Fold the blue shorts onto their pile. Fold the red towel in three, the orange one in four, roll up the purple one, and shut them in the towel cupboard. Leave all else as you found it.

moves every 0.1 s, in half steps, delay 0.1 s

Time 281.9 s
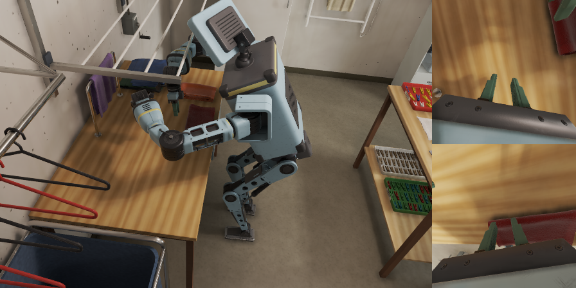C543 R466780599511596476512522597031e488723683 L433779576504594533586513450031e471733492

R479498521488516492500 L486498498510468487500
R482498520488518492500 L486500498510468487500
R481498522487518494500 L487500499509468486500
R481498522486516493500 L487498499509468485500
R481496522486516491500 L487498500511468485500
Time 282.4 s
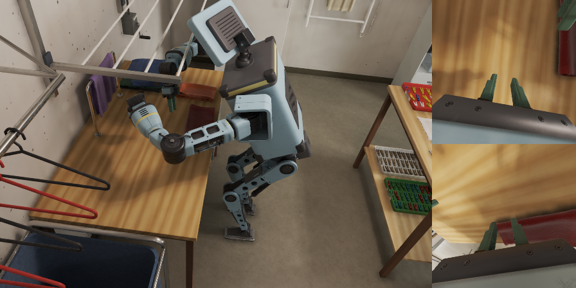C543 R460780605513592463529532590031e492727691 L429779575505591542598505479031e473736490

R481498522488516492500 L487500500509468485500
R481498522490518493500e517504526 L487498499509468485500
R481498522488518492500 L486498498509468485500e504500491
R479498521488518492500 L486500498509470485500
R480498519487516494500 L487498499509470485500
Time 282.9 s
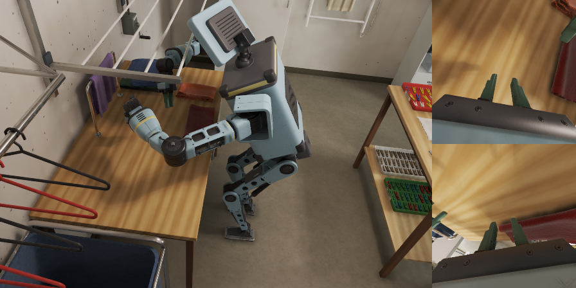C543 R455779611513586451545539580031e496730698 L426778575504586551599490509031e474738489

R481500522487516494500 L487498499510470483500
R481496522488518492500 L487498499510470483500
R481498522490518493500 L487500500510470483500
R482498520490516493500 L487498499511468481500
R481498522488518492500 L486498498511468481500
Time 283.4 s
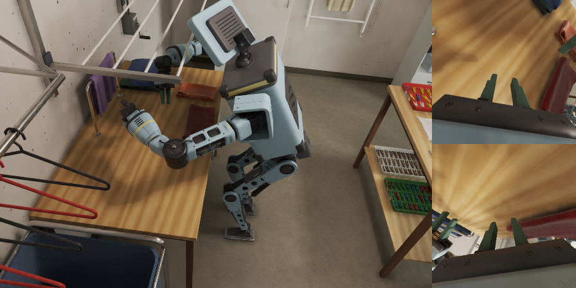C543 R450779617509580440560543567031e500733702 L422778575502580560590472535031e475740487

R479498521488518492500 L486500498509470480500
R479498521490518493500 L487500499509472480500
R481498522490516493500 L487498500511472481500e503500493
R481498522488516492500 L487498499511470481500
R481498522488518492500 L486498498511470481500
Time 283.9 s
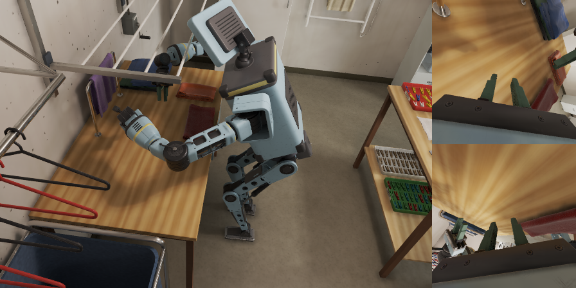C543 R445778622504573431573545552031e504736706 L418777575498574567570453554031e476741486

R481496522489518495500 L487498499512472479500
R482498520489516495500 L487498499509474480500
R488500512494510495500 L492498498506482487500
L497500501
hold
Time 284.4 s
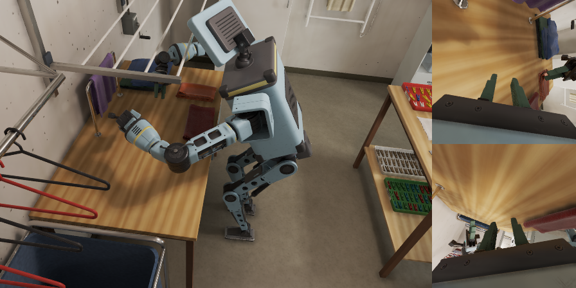C543 R440778627499567425581544538031e507738709 L415777574494569572548439563031e477742484

R500500500
R499500502500502500500 L500500500500500500500
R491498509496508498500 L494500499504490491500
R485498517491514496500e511500510 L490498498510478483500
R481498522490518493500 L487498499512472479500
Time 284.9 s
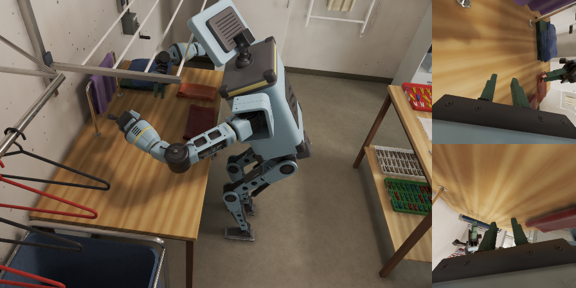C543 R439777628496565424583544534031e508739709 L415777574494568573542435564031e477743484

R480498524490518493500 L487498499512472479500
R481498522490518493500 L487500499513472477500
R479498521487518494500 L486500498513472477500
R481498522489518495500 L486498498513472477500
R481498522490518493500 L487498500513474477500
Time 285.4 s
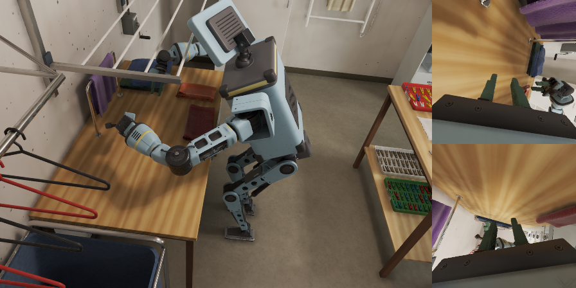C543 R434777634487558419590541515031e511740711 L411777574487561578510423563031e479745483

R481496522490518493500 L487498500515474478500
R481498522490518493500 L487500500515474478500e506500492
R479498521490518493500 L487500499513474477500
R479498521489518495500 L486496498513474477500
R481498522489518495500 L486498498516474476500
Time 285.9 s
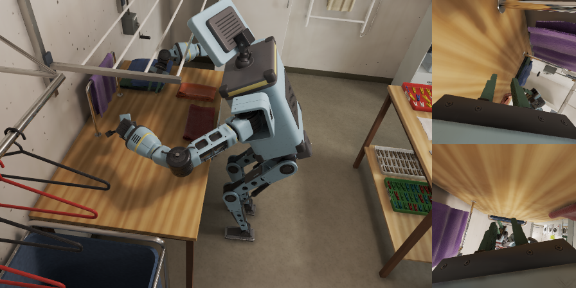C543 R429776640476551418593536496031e513742713 L407776574480555581478417551031e479745482

R481498522490518493500 L487500499516474476500
R481498522492518494500 L487500499515474478500
R481498522491518496500 L487498499517476479500
R481498522489518495500 L487498499517476477500
R481498522489518495500 L486498498517476477500
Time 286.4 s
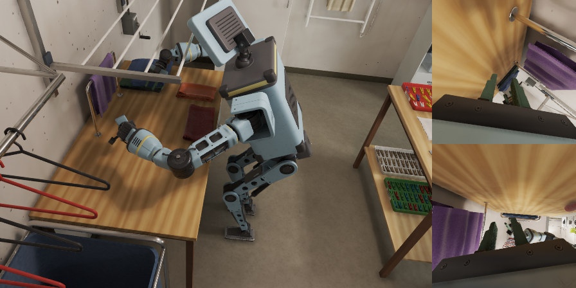C543 R423776646465545418592530477031e516743714 L404776573472548583450419530031e481747481

R481498522491518496500 L487498499517476477500
R481498522492518494500 L487498499517476477500
R480498519492518494500 L487498500517478477500
R479498521489518495500e505498504 L487498500517478477500
R481500522489518495500 L487500499519476478500e500492496
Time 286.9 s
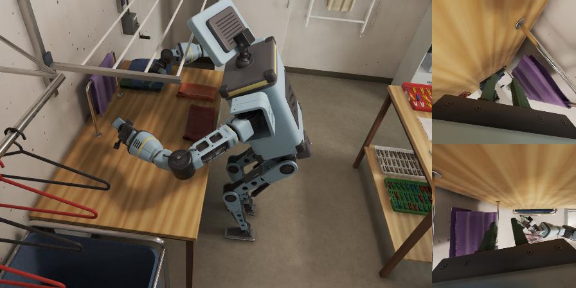C543 R418775652453540421588523459031e518744715 L400775573464542583429430505031e481748480

R481498522491518496500 L486498498519476478500e500492496
R481498522491518496500 L486496498519478478500
R481500522491518496500 L487500499519478478500
R481498522491518496500 L487498499519478478500
R481496522491518496500 L487498499521478479500
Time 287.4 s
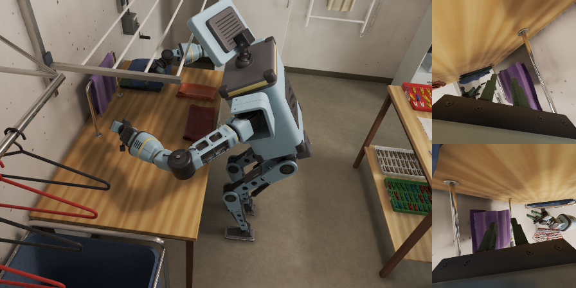C543 R413775658442536427581515443031e519745716 L397775573455536581418448477031e481746479

R479496521492518498500 L486496498521478479500
R479498521492518498500 L487500499521478479500
R481500522491518496500 L486498498523480480500
R481498522491518496500 L487498499523480480500
R481498522493518497500 L487498500523478480500
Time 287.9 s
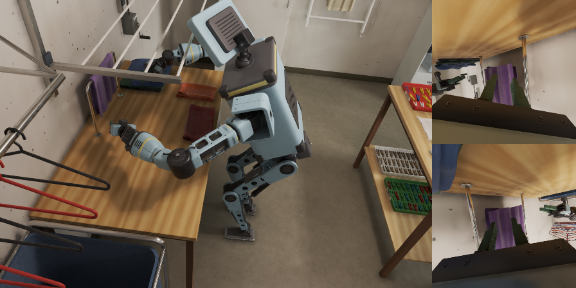C543 R408775664431532435570507429031e520745717 L393774572445530578416473452031e481745479

R481498522492518498500 L485496499523480480500
R481498522492520498500 L487498499523480480500
R482500520493518497500 L487500499522482482500
R488498512495510497500 L492498498514488489500
L498502499
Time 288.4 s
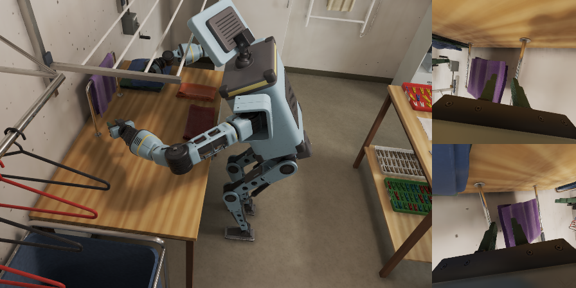C543 R403774670422529445558500418031e520744717 L389774572437526573424499435031e479740480

R500500500
hold
R497502496 L498502504
R482506483 L485506522
R464512468502500501500 L472512540
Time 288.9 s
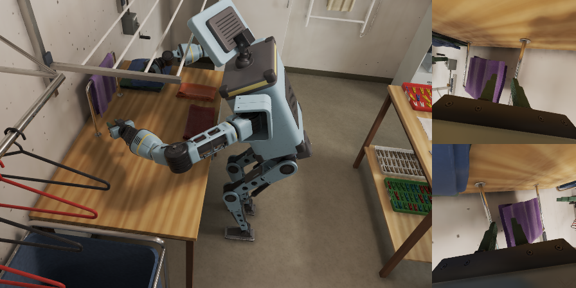C543 R402774669422529445558500418031e519744717 L389774573436526573425500434031e478738481

R456516462 L466516548
R459516465 L468514545
R475508477 L481508526
L494502508500500500500
hold
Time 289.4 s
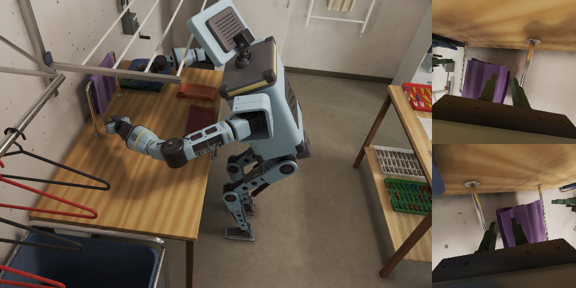C543 R393777661422529445558500418031e510747708 L382777583436526573425500434031e473744493

hold
R482500496500494500500 L486502511500506500497
R467502491500486500503 L473506520498514499496e501558549
R460504486500482500500 L466518521498516499500e496552569
R459502488499484502500 L465512523500516500500
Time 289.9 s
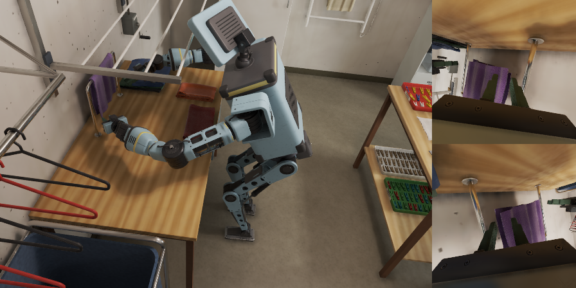C543 R388778660426530440563500422034e506749704 L378778585442527577420500440027e474751498

R466502482497490501500 L475514526501512498500
R473508478 L480510528
R475510477 L480508528
R475510477 L480506528
R483508485 L487506518
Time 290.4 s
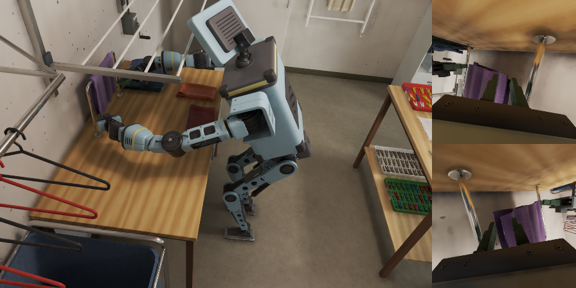C543 R380779655430529435568500427034e495750689 L372781593447526581416500445027e471755517

hold
L498500499
R499498502
hold
L500500500
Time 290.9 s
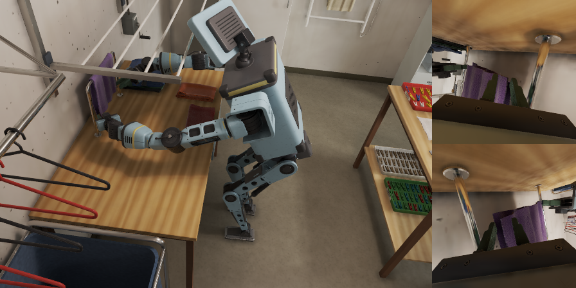C543 R379780653430529435568500426034e493749684 L371781595447526581416500445027e470754522

hold
R500500500
R495500496 L497502505500498500500
R490502489500498500500 L491504514500496500500
R485500484 L490504517499494502500
R484500483 L488504516497492501500
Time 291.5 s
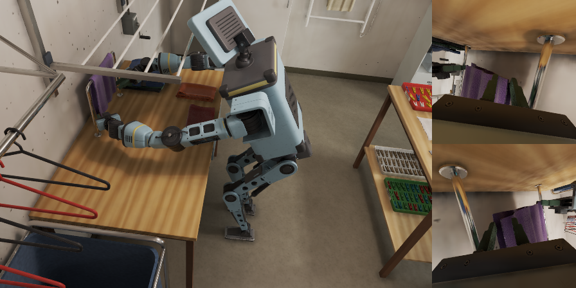C543 R377780652430529435568500427034e491748681 L370782596446526580417500443027e470754524

R484500486 L490504517498492499500
R488500483e473474434 L490502517500492500500
R494500488e483480457 L493506510
hold
L499500502
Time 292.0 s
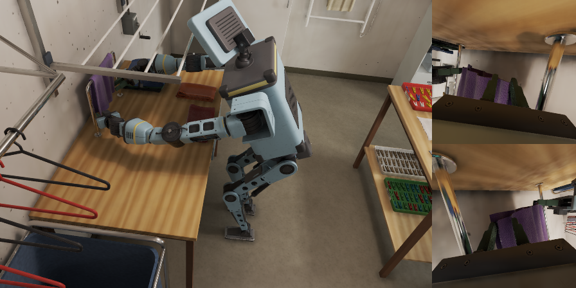C543 R374780648430529434568500427034e485743667 L367783600441527576421500439027e470753530

R500500500
hold
hold
hold
hold
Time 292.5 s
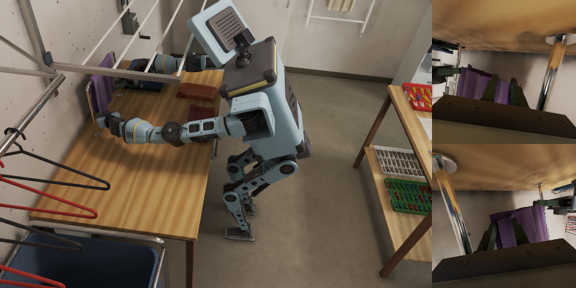C543 R374780648430529435568500427034e485743667 L367783600441527576421500439027e470753531

hold
hold
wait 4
R500500500502500501490 L500500500500500500490
hold
R501500498500500500500
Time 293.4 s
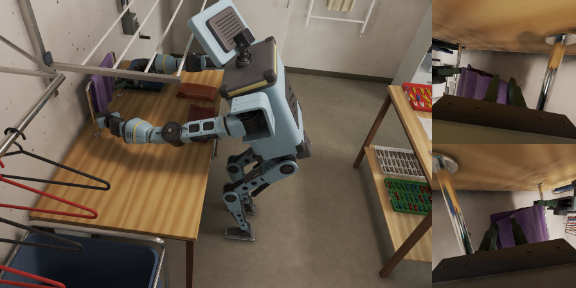C543 R374780649430529435568501427024e485743667 L367783600441527576421499439017e470753530

R500500500500500500497
R500500500500500500500
R500500500
hold
R501500498500500500490 L500500500500500500492
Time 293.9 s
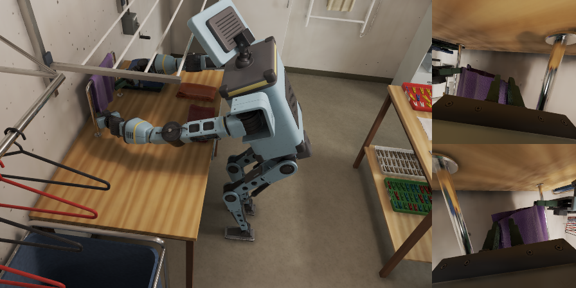C543 R374780649430529435568500427021e484742666 L367783600441527576421499439017e470753530

R500500500e502504505
hold
hold
hold
R500500500500500500495 L501500498500500500495
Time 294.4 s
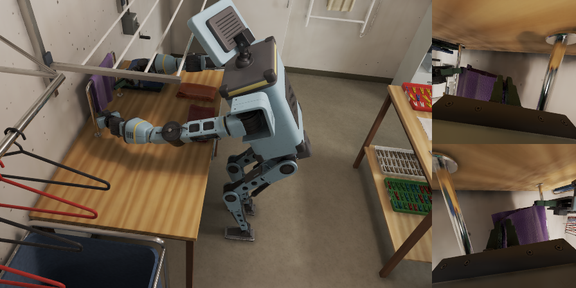C543 R374780649430529435568500427011e485743667 L367783600441527576421500439007e470753531

R500500500500500500495
L500500500
hold
hold
hold
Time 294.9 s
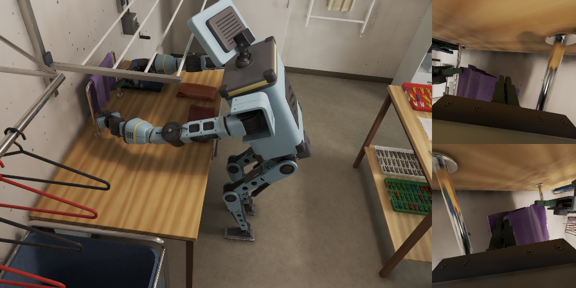C543 R374780649430529435568500427004e485743667 L367783600441527576421499439003e470753530

hold
hold
hold
hold
hold
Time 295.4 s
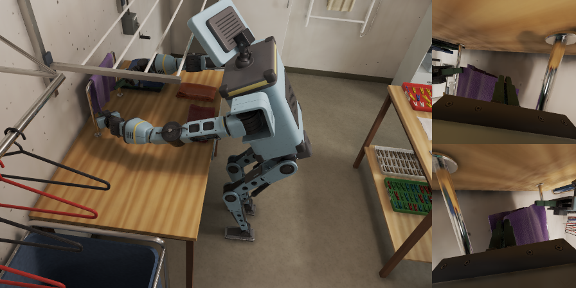C543 R374780649430529435568500427004e485743667 L367783600441527576421500439003e470753530

hold
hold
hold
hold
hold
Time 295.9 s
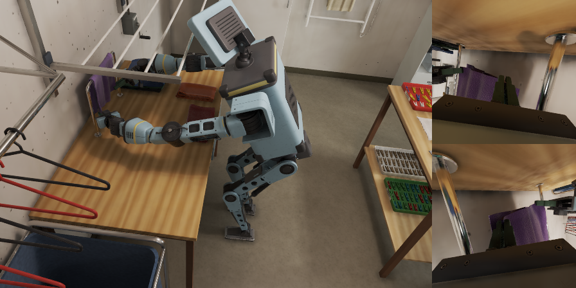C543 R374780649430529435568500427004e485743667 L367783600441527576421499439003e470753530

hold
hold
hold
hold
hold
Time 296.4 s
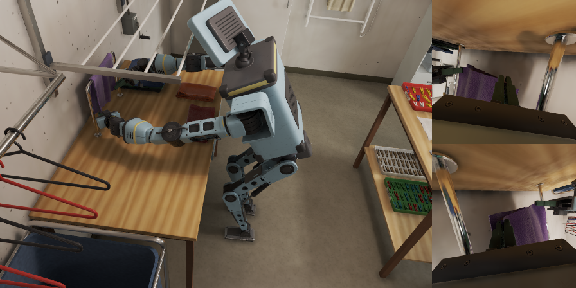C543 R374780649430529435568500427004e485743667 L367783600441527576421500439003e470753530

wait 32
R509496500500496500500e514522544 L512494497500506500500
R522492499500490500500e531534579 L526490497499514497500
R534490503497488501500e534528578 L534488494499518497500
R541490497497486501500 L540484495500522500500
R548486496499484502500 L549482490500526500500
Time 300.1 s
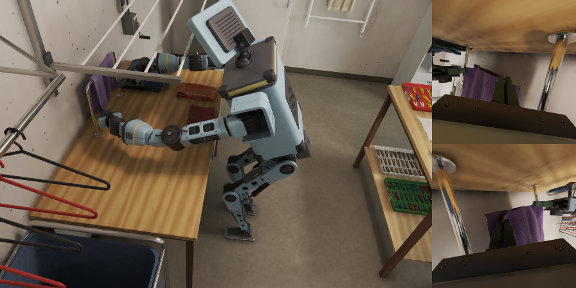C543 R378779648434529431572500431004e490748679 L372781600447528580416500445003e470753524

R552482498499480502500 L553478490501526498500
R551476500497480501500 L550472493501524498500
R548472496497480501500 L547470494502522501500
R546472497499478502500 L545468493502522501500
R546470497499478502500 L544468492502520501500
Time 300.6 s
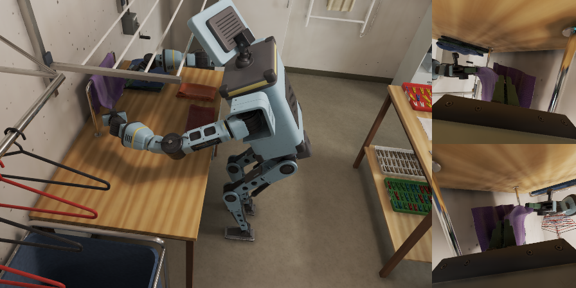C543 R391774648446527420583500444004e498750692 L385775597466527590406500465003e471754511

R547470498499480502500 L544468492502520501500e502488468
R547472498498482499500 L545470493503520499500
R546470497497484501500 L546468495503516499500
R546470495497484501500 L546468497504514500500
R547470494496486500500e522494528 L545468494504514500500
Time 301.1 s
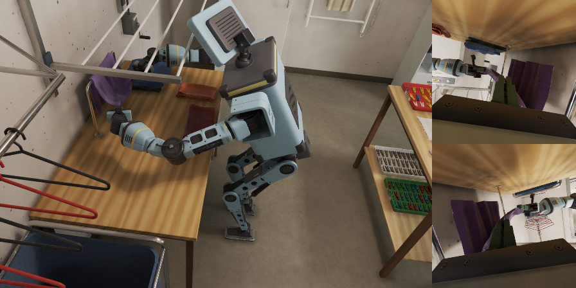C543 R403766647460525412591500459004e502748700 L397766595482526595402501481003e473752502

R546470495496488500500e521490530 L545468494504514500500
R546470495496486503500 L546468495504514502500
R546472495496486503500 L546468495504514502500
R546472495497486501500 L545468494504514500500
R546470495497488501500 L545468494503512499500
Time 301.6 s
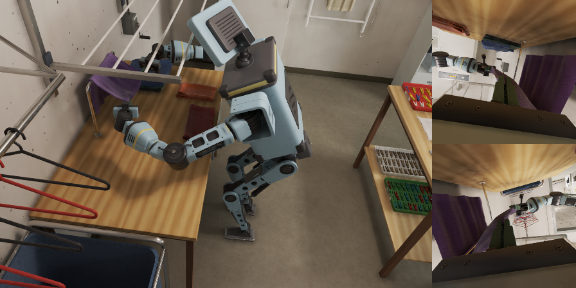C543 R416757645471522407595500470004e509747707 L409757593493522597400500493003e475751494

R548468496497490501500e522504519 L547468494503510499500
R549470494497490501500e523506517 L549468494503510499500
R549470494497490501500 L549470494503510499500
R549468494498490499500 L549468494502510501500e510488474
R549468494498490499500 L548468492502510501500e510486474
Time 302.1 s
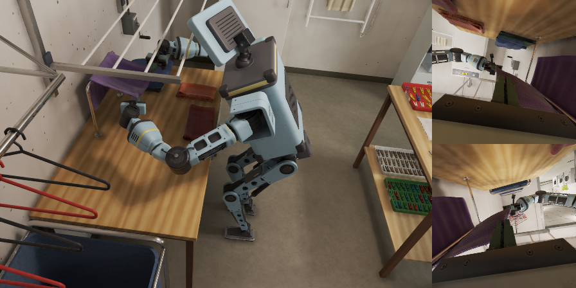C543 R429749644480519404598500480004e515747713 L422749592503520598400501503003e478749487

R549468494497490501500 L548466492503510499500e508488477
R549470494497490501500 L549468494503510499500e509492480
R552470493498492499500 L552470493503508499500e511492476
R557472492 L554470492e517490468
R561476489500498500500 L560472491502502501500e521488466
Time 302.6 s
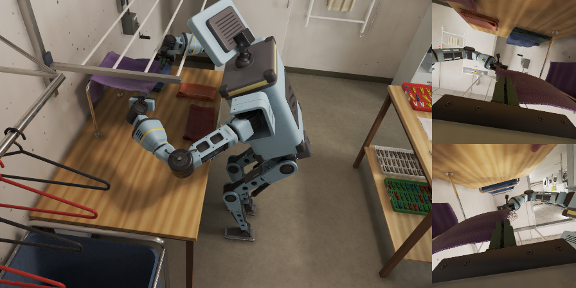C543 R442740642488518402599500487004e522744718 L436740589511518598401501511003e481746480

R560474491 L560472491
R560474491 L560474491
R560476491 L559474492
R560476491 L559474492
R560476491 L560474491
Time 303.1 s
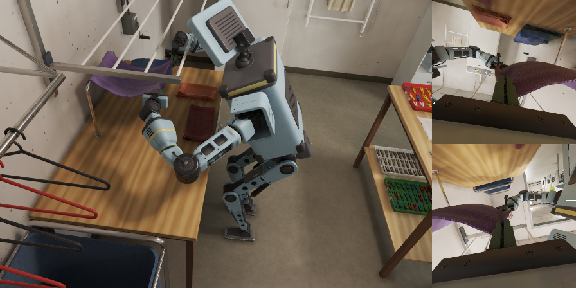C543 R458733639488518402599500488004e533741725 L452733587511517598401500511003e487743470

R545482493 L544480492
L520490496
R503498499
hold
hold
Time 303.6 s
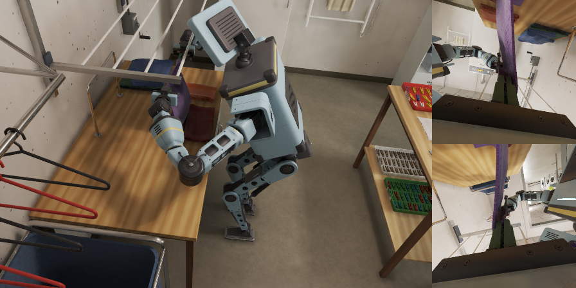C543 R467730638488517402599500488004e540738728 L461729585511518598401500511003e491740466

hold
hold
hold
hold
hold
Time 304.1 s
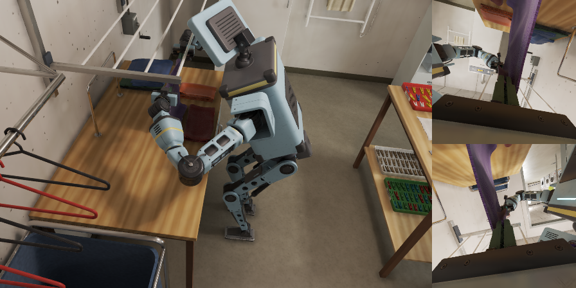C543 R467729638488517402599500488004e540738728 L461729585511517598401500511003e491740466

hold
hold
hold
hold
hold
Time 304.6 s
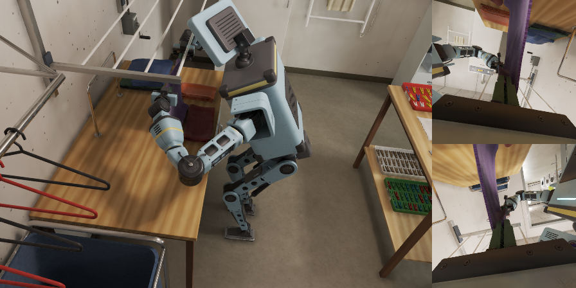C543 R467729638488517402599500488004e540738728 L461729585511517598401500511003e491740466

hold
hold
hold
hold
hold
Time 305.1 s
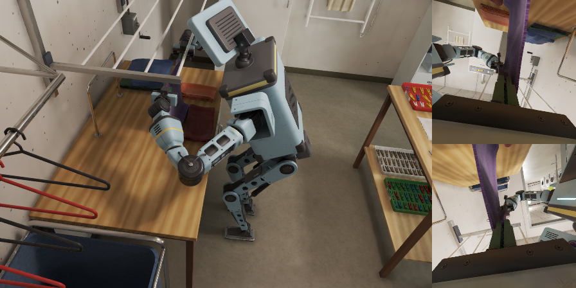C543 R467729638488517402599500488004e540738728 L461729585511517598401500511003e491740466

hold
hold
hold
hold
hold
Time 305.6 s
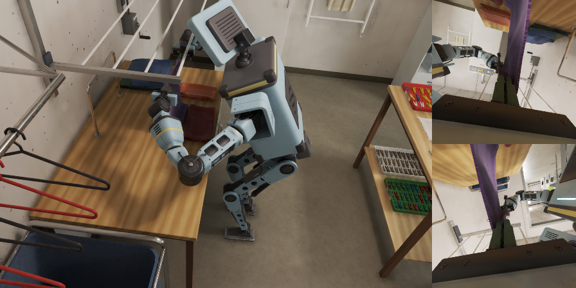C543 R467729638488517402599500488004e540738728 L461729585511517598401500511003e491740466

hold
hold
hold
B500501500
B500504500
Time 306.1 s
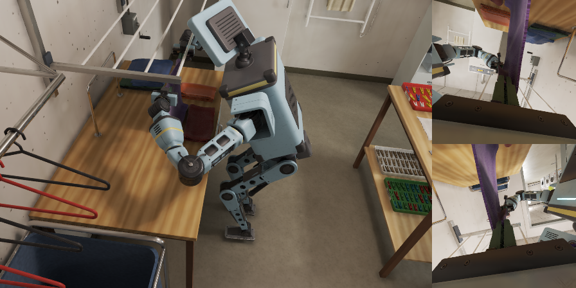C543 R467729638488517402599500488004e540738728 L461729585511517598401500511003e491740466

B500508500
B500512500
B500515500
B500518500
B500521500
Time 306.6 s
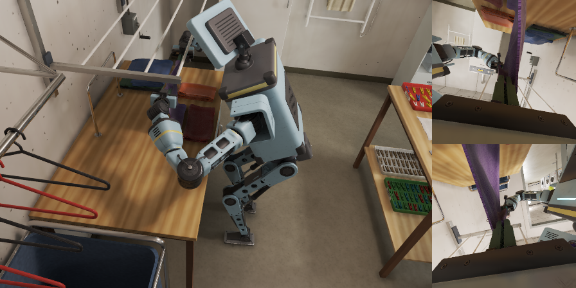C543 R467729633488517402599500488004e539738723 L460729581511517598401500511003e490740461

B500524500
B500527501
B500530501
B500532500
B500534500
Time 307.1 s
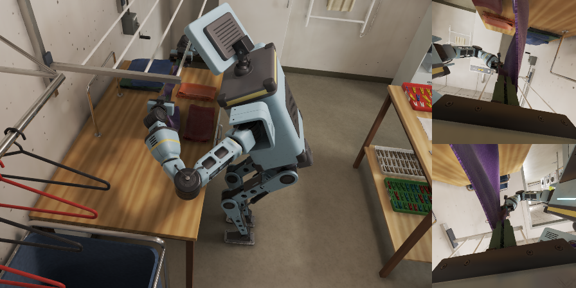C543 R465729620489517402599500488004e537738709 L458729567511518598401500511003e488740448

B500535500
B500536501
B500537501
B500539500
B500539500
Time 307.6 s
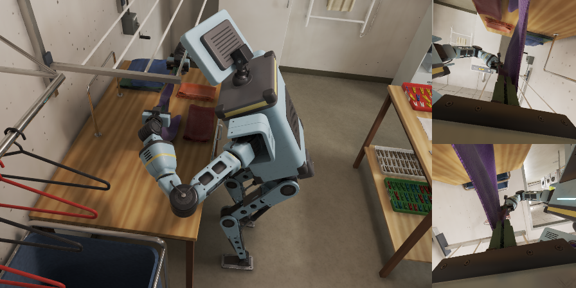C543 R462729600489517402599500489004e534738690 L456729548511517598401500511003e486740428

B500539500
B500539501
B500538501
B500537500
B500536500
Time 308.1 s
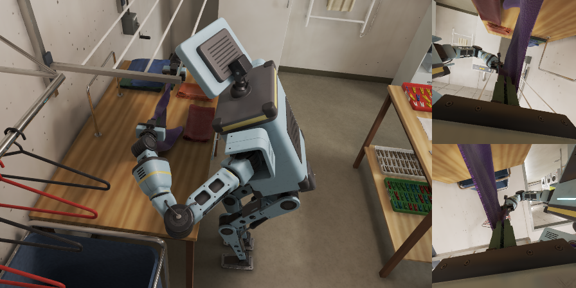C543 R460729579489517402599500489004e532738669 L453729526511517598401500511003e484740407

B500535500
B500533501
B500530500
B500528500
B500525500
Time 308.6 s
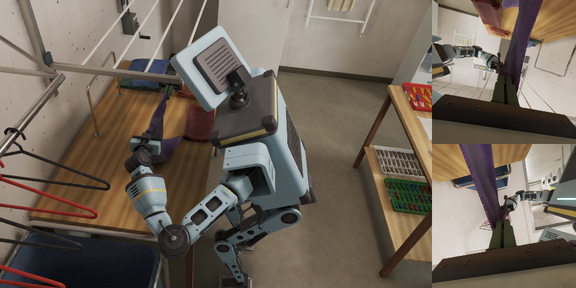C543 R457729560489517402599500489004e529738651 L451729508511517598401500511003e481740389

B500523501
B500520500
B500516500
B500513500
B500510500
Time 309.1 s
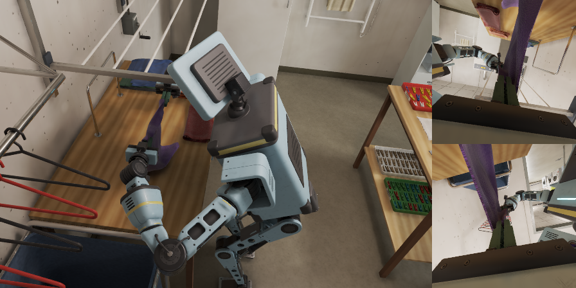C543 R456729549489517402599500489004e528738639 L449729496511517598401500511003e480740377

B500506500
hold
B494500500
B483500500
B470500500
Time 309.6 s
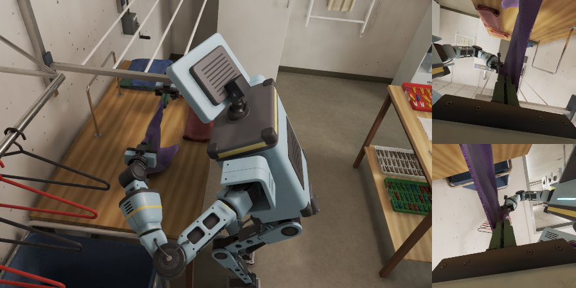C543 R456730546489517402599500489004e528738636 L449729493511517598401501511003e481740374

B459500500
B449500500
B442501501
B437500501
B436500500
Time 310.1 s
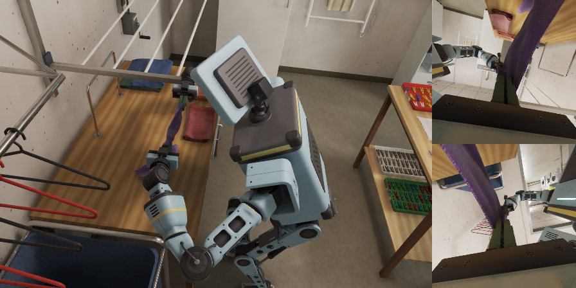C543 R479730543489517402599500489004e551738633 L472729491511517598401501511003e504740371

B438500500
B442500500
B448500500
B457500500
L497502501 B468500500
